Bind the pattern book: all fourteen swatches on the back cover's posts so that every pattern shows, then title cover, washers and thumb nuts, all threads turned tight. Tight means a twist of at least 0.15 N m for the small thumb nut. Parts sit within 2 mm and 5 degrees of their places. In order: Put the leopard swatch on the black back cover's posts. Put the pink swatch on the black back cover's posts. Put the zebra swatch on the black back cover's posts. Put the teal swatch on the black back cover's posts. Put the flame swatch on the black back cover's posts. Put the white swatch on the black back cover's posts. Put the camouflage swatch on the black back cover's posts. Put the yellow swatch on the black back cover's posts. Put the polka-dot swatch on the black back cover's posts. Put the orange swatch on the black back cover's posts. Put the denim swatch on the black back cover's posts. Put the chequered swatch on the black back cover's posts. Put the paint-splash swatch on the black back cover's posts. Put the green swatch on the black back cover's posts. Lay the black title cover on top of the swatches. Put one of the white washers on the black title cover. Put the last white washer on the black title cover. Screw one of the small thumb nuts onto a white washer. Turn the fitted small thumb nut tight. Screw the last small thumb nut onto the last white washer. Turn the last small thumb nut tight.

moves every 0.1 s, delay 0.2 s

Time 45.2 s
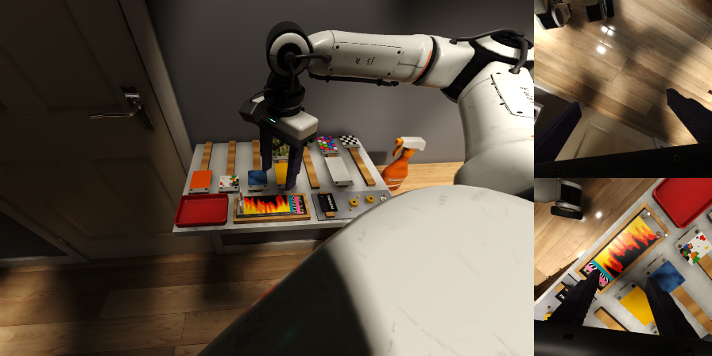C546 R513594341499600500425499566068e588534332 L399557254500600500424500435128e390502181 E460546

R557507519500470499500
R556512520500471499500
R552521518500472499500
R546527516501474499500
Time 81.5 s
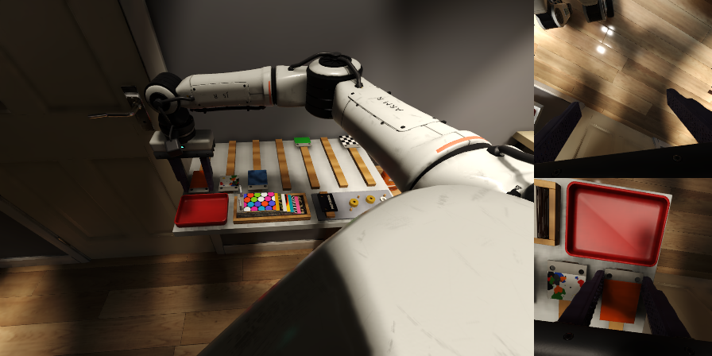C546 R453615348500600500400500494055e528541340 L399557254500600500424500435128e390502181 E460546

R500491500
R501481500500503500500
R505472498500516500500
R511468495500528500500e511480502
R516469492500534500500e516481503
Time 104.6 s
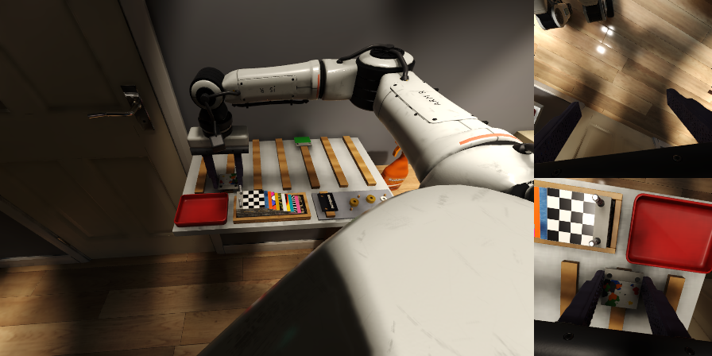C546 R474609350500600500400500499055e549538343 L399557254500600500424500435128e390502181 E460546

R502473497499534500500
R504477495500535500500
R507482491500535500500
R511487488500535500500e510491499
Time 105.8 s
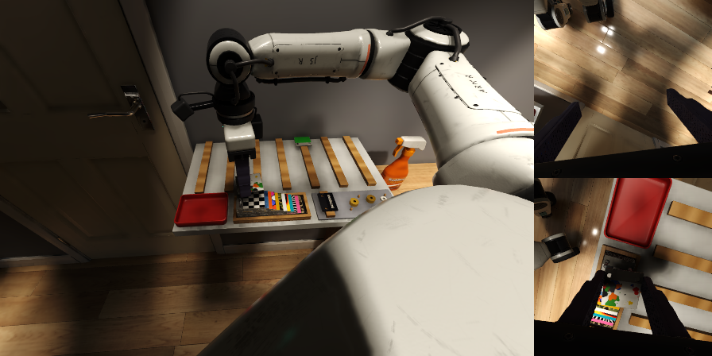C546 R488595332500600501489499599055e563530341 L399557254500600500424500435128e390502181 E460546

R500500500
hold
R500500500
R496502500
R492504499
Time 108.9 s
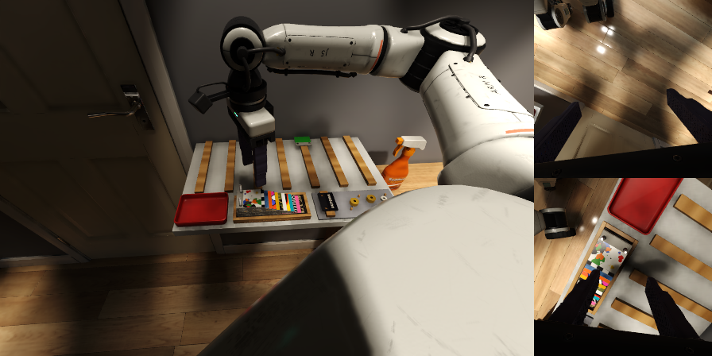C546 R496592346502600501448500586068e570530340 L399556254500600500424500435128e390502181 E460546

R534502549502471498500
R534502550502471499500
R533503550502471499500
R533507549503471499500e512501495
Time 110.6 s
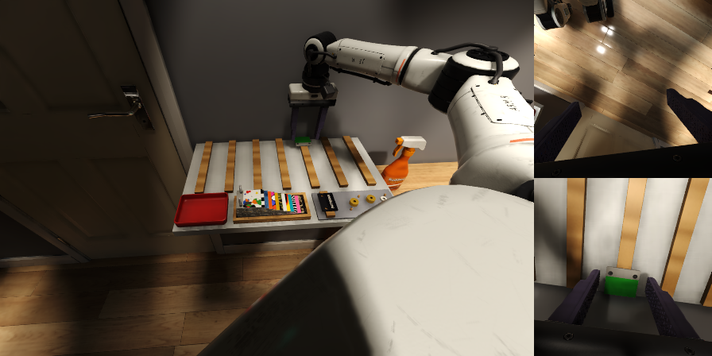C546 R532607398500600507400500494068e581538336 L399557254500600500424500435128e390502181 E460546

R501517501
R499512501
R500506500
hold
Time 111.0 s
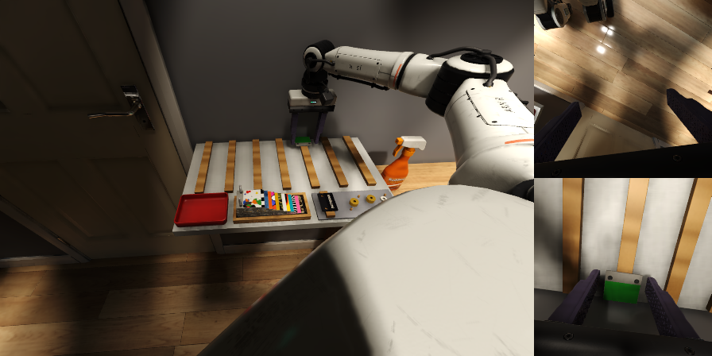C546 R532613398500600506400500494068e580540336 L399557254500600500424500435128e390502181 E460546

hold
R500500500500500500476
hold
hold
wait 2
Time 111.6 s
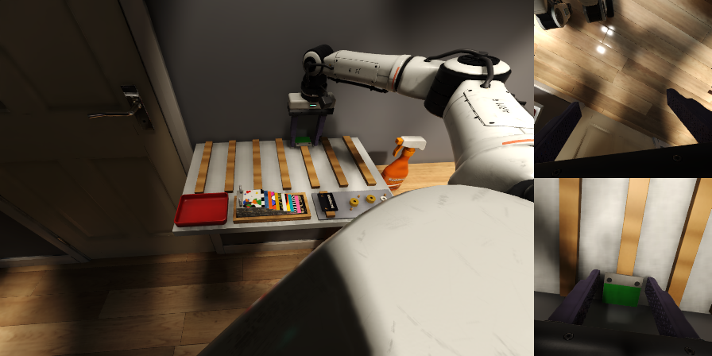C546 R532614398500600507400500494068e581540336 L399557254500600500424500435128e390502181 E460546

hold
hold
hold
R500491500
R498481498500502500500
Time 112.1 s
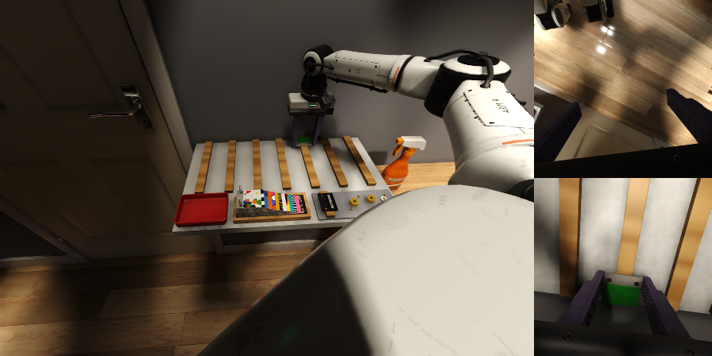C546 R532614398500600506400500494055e581540336 L399557254500600500424500435128e390502181 E460546

R491474487500511500500
R483470474500521500500
R477468464500529500500
R472470458499533500500e498488500
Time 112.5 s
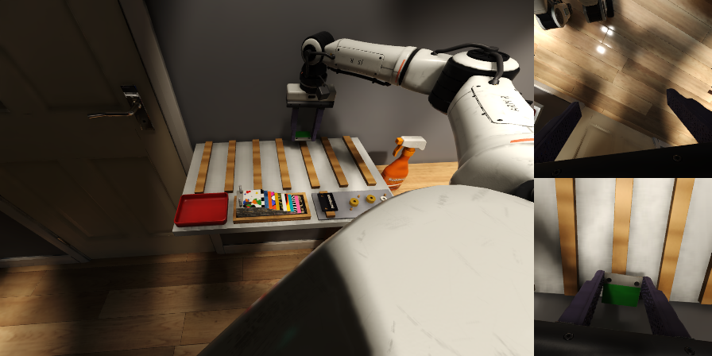C546 R527602390501600508401500517055e582537336 L399557254500600500424500435128e390502181 E460546

R469481453499533500500
R467492449499533500500
R465498448499533500500
R465500448498532500500
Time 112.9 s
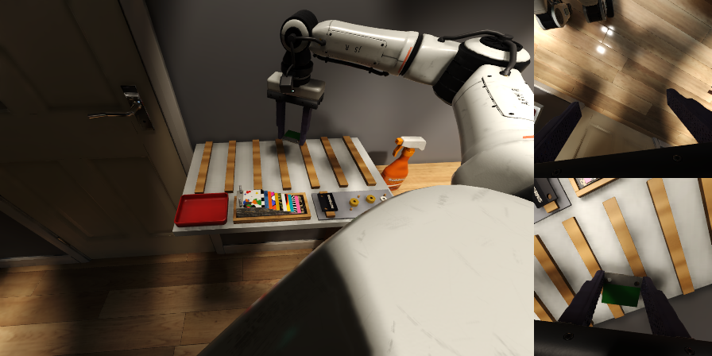C546 R513595369505600507422499563055e580534336 L399557254500600500424500435128e390502181 E460546

R465502447498532501500e476496508
R465502447499533501500e475492507
R466501449500532501500
R467501451499530500500
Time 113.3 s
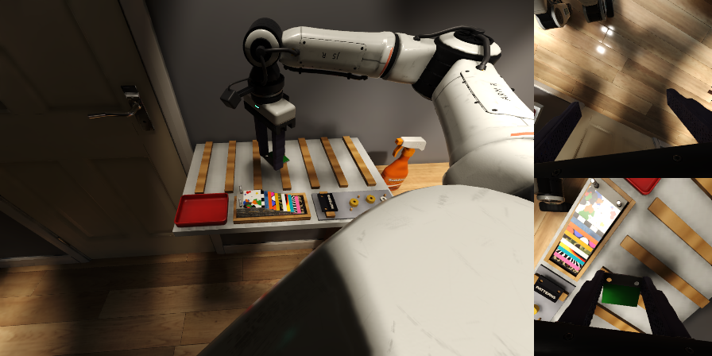C546 R499595349506600504457500590055e570532340 L399557254500600500424500435128e390502181 E460546

R474501461499524500500
R483501474499517501500
R492501487499509501500
hold
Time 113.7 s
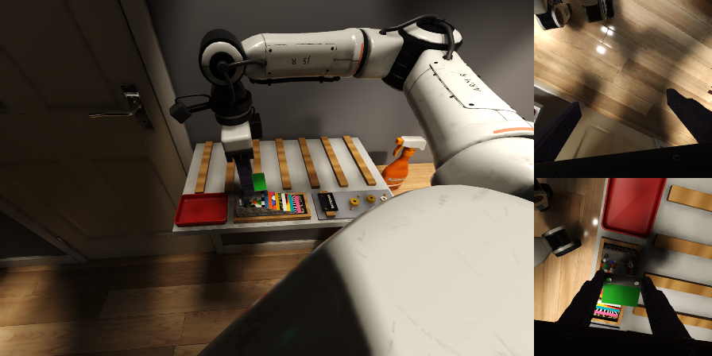C546 R488595332507600501492500600055e558530342 L399557254500600500424500435128e390502181 E460546

hold
hold
R496502500
R492504499
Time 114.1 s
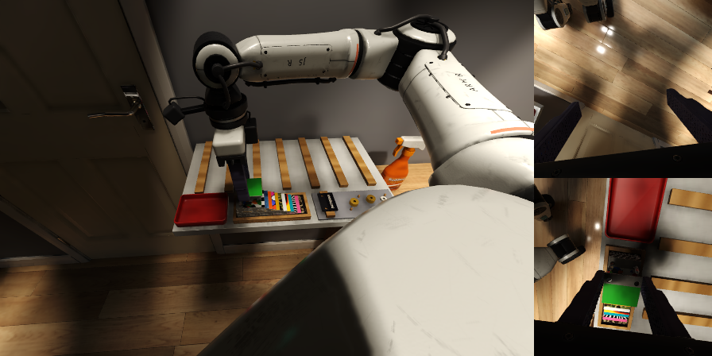C546 R487595331507600500494500600055e557530342 L399557254500600500424500435128e390502181 E460546

R492505500
R495504500
R498504500
R499504500
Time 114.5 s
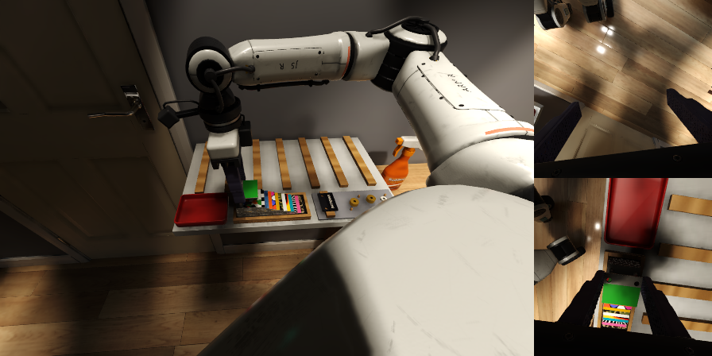C546 R485597331507600500494500600055e554531342 L399557254500600500424500435128e390502181 E460546

R499504500
R500504500
R500509500
R500513500
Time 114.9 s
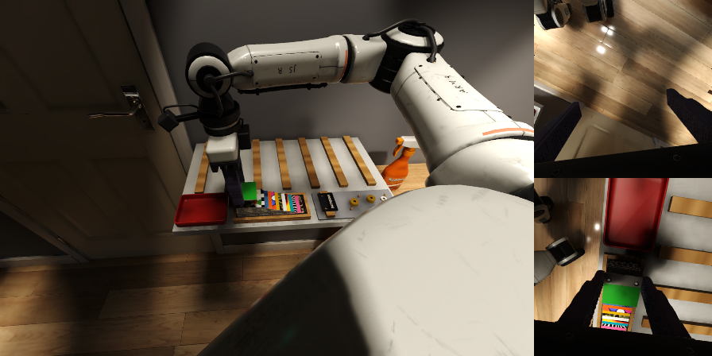C546 R484599331507600500494500600055e554531342 L399557254500600500424500435128e390502181 E460546

R500512500
R500509500500500500513
hold
R500501500
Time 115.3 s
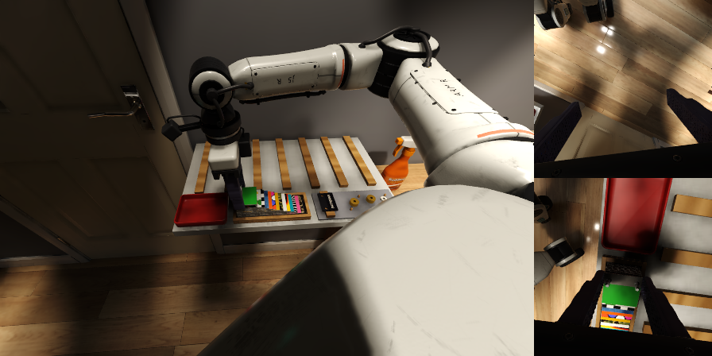C546 R484604331507600500494500600055e554534343 L399557254500600500424500435128e390502181 E460546

hold
hold
hold
hold
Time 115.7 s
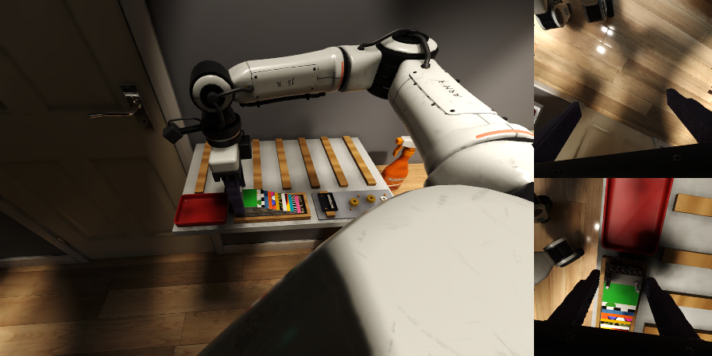C546 R484604331507600500494500600068e554534343 L399557254500600500424500435128e390502181 E460546

hold
R500490500
R501480500500500501500
R505474500
R512474501500500501500
R529485502500500502500
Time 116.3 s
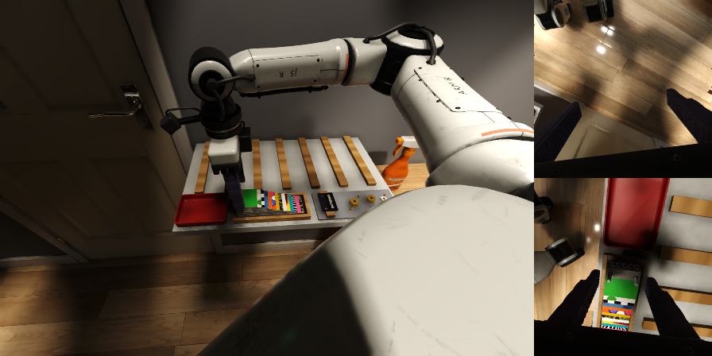C546 R485597331506600500494500600068e556531342 L399557254500600500424500435128e390502181 E460546

R546497503500500502500
R556502503499500502500e560507484
R558503504499500502500e562509477
R558506504e560511471
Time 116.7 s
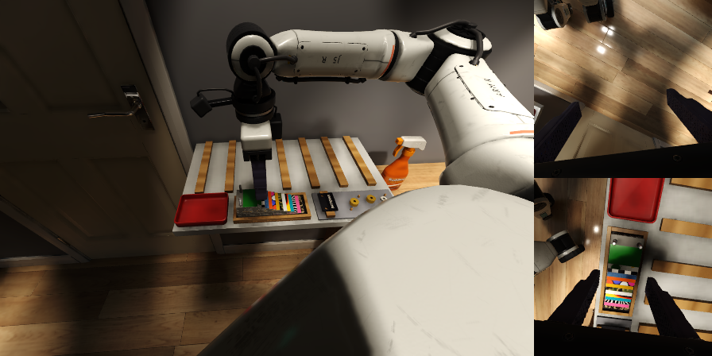C546 R503593332502600500494500600068e576532338 L399557254500600500424500435128e390502181 E460546

R557510504500500501500
R552518503
R547525503
R535524502
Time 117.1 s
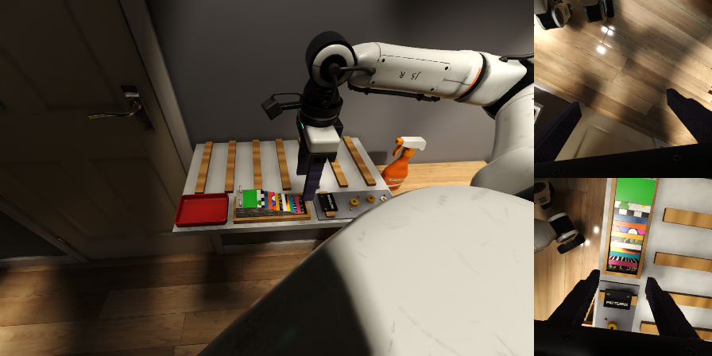C546 R531600334499600500494500600068e602538322 L399557254500600500424500435128e390502181 E460546

R521517501
R510509501
hold
hold
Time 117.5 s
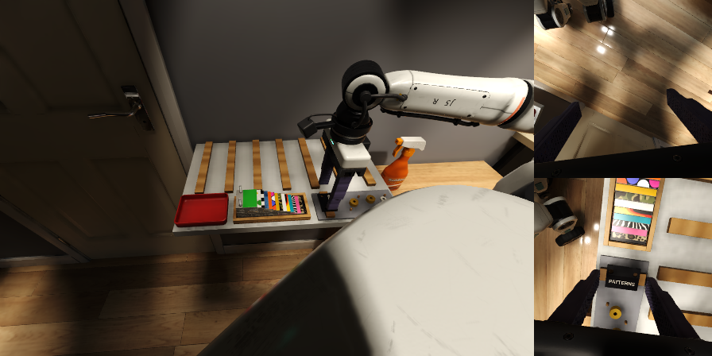C546 R539606335500600500494500600068e611541313 L399557254500600500424500435128e390502181 E460546

hold
R500508500
R500517500
R500517500
R500512500
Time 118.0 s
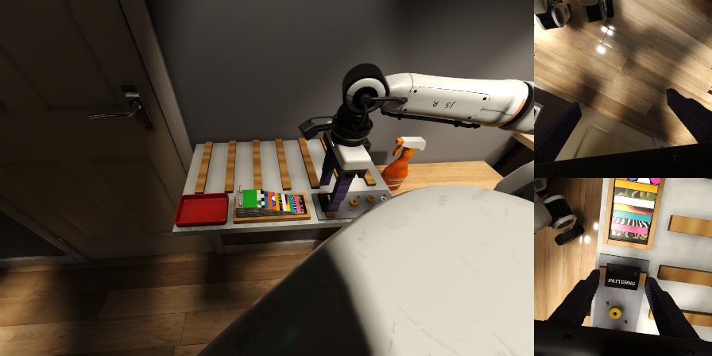C546 R539609334500600500494500600068e611541313 L399557254500600500424500435128e390502181 E460546

R500506500
hold
hold
R500499500500500500476
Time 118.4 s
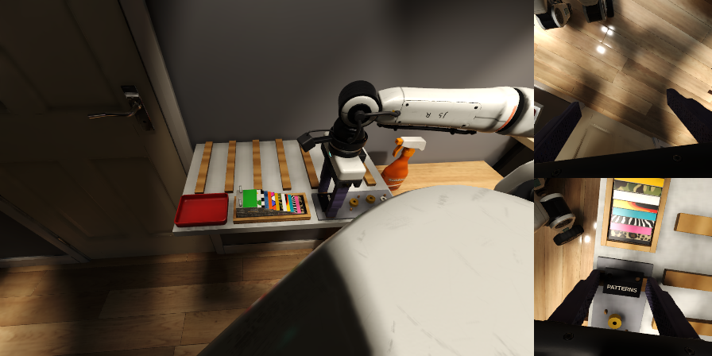C546 R539613334500600500494500600068e611541313 L399557254500600500424500435128e390502181 E460546

hold
hold
hold
hold
hold
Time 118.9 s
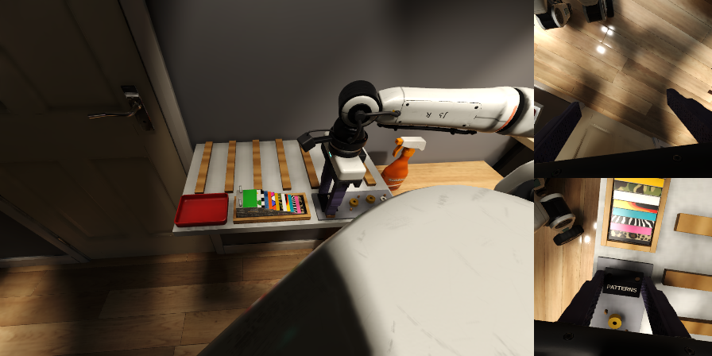C546 R539613334500600500494500600055e611541313 L399557254500600500424500435128e390502181 E460546

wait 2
R500492500
R498482500
R488472499
R476466499
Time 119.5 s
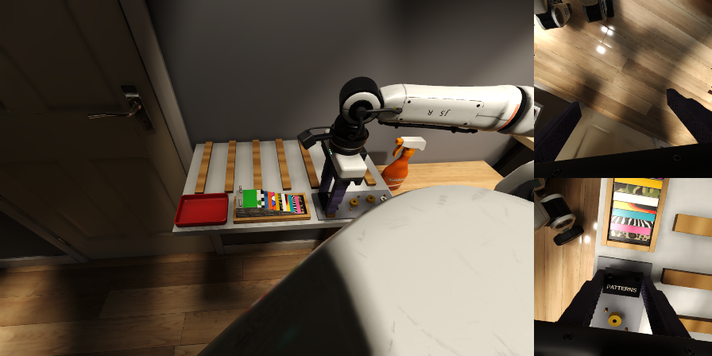C546 R539609334500600500494500600055e611541313 L399557254500600500424500435128e390502181 E460546

R462468498
R451474497
R444486496500499500500e448485538
R441496496e446483532
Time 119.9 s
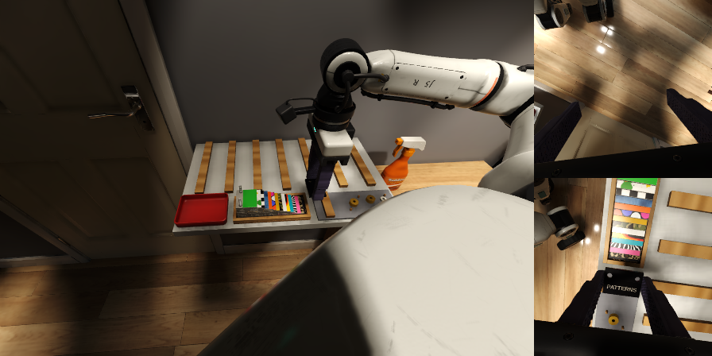C546 R523595333501600500494500600055e597537327 L399557254500600500424500435128e390502181 E460546

R441501497e445487526
R444502497
R455502497
R470501498500499502500
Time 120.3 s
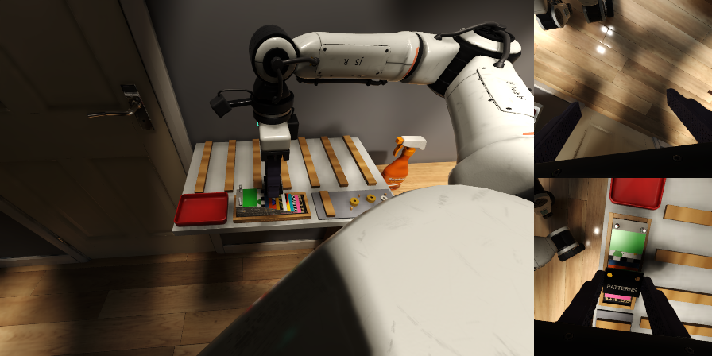C546 R497594332501600500493500600055e571531339 L399556254500600500424500435128e390502181 E460546

R486500499
R496501500500500501500
hold
hold
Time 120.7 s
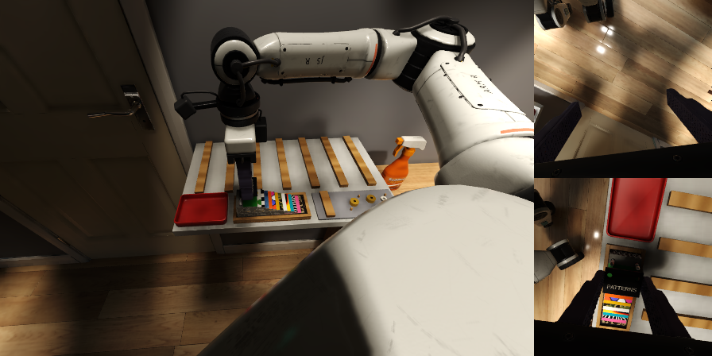C546 R489594331500600500493500600055e563530341 L399557254500600500424500435128e390502181 E460546

R497502500
R493504500
R493505500
R496505500
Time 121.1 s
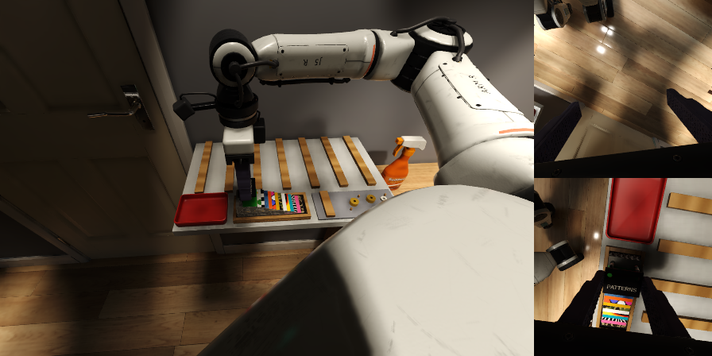C546 R487595331500600500493500600055e562530341 L399557254500600500424500435128e390502181 E460546

R498504500
R499503500
R500503499
R500504499
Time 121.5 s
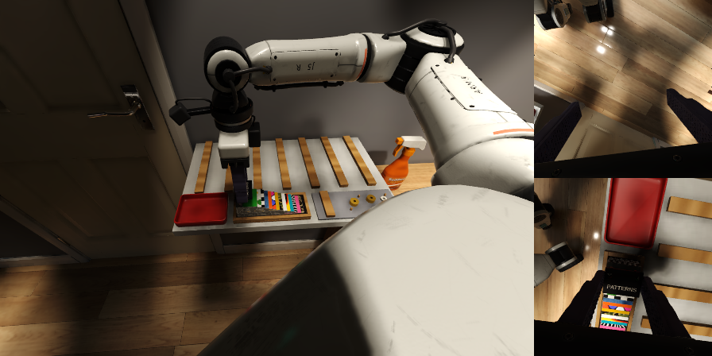C546 R486597331500600500493500600055e561531342 L399557254500600500424500435128e390502181 E460546

R500509500
R500513500
R500512500
R500508500500500500513
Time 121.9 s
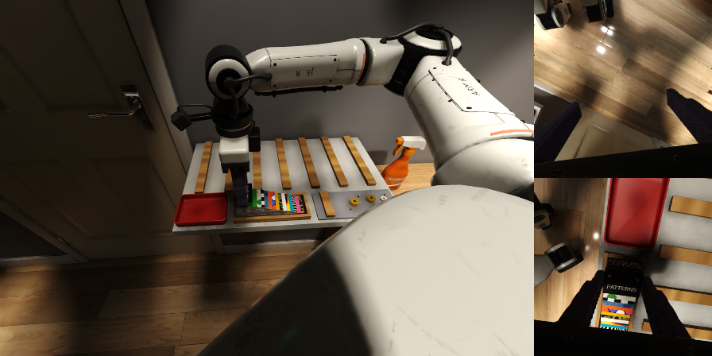C546 R486601331500600500493500600055e560533342 L399557254500600500424500435128e390502181 E460546

R500504500
hold
hold
hold
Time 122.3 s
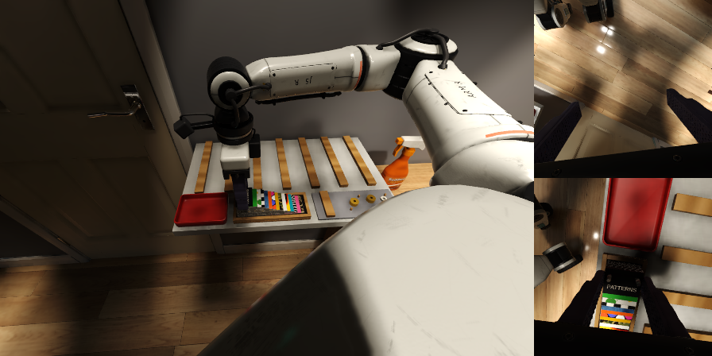C546 R486603331500600500493500600069e560534342 L399557254500600500424500435128e390502181 E460546

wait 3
R500490500500499500500
R502480500500497500464
R508475500500492500500
R517477500500489500500
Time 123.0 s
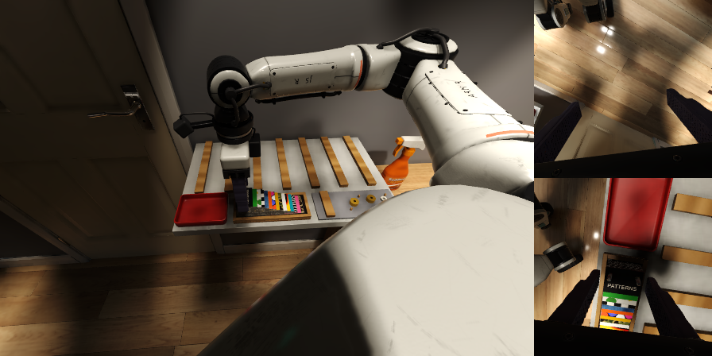C546 R486600331500600500491500600068e561532342 L399557254500600500424500435128e390502181 E460546

R535487499500486500500
R551497498500484500500
R559501498499484499500
R560502498499483499500
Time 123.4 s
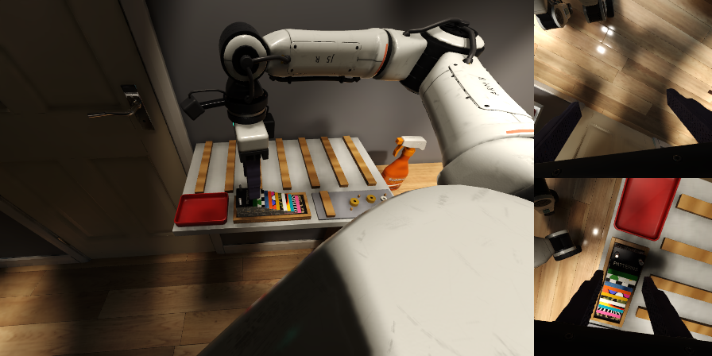C546 R501593331499600501470499595032e576532338 L399557254500600500424500435128e390502181 E460546

R560502498500483499500
R560502497500483499500
R561502497500483499500
R561504498499483499500
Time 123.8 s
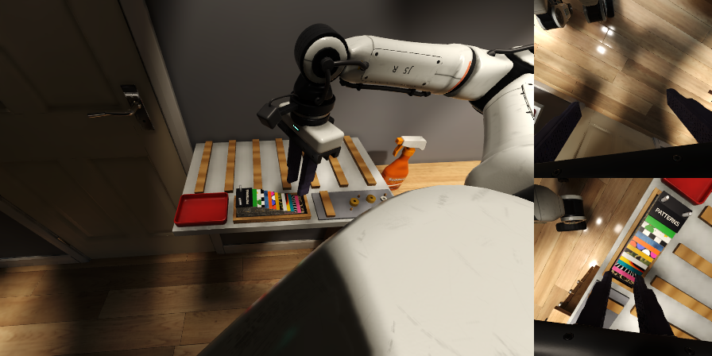C546 R524593330499600501449499586032e602538322 L399557254500600500424500435128e390502181 E460546

R560508498499483499500e539517442
R557514498500483499500e531519441
R553523498500484498500
R547530499500485498500
